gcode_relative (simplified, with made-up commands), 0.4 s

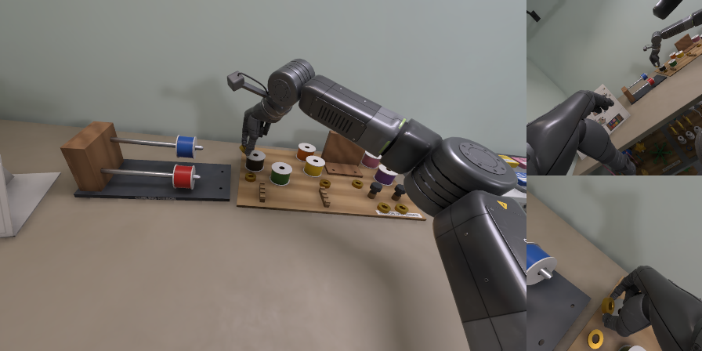R 725 -235 881, 0 19 -98, 99 -13 -3, 15, tips 15 24 124, 15 64 126, 7 44 67, -10 42 60, -22 41 54. L 200 331 1066, 45 -21 -87, -79 37 -50, 96, tips 15 12 123, 21 -106 124, 4 -106 125, -13 -107 122, -28 -104 102. Base. Head -24 20. Camera 240 -37 1172, 71 -39 -59, -39 -91 13

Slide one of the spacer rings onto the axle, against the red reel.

T1 G91 G1 X-25.2 Y22.6 Z1.9 A15.2 B1.1 C-5.0 S0.0
T2 G91 G1 X-0.3 Y-0.3 Z0.2
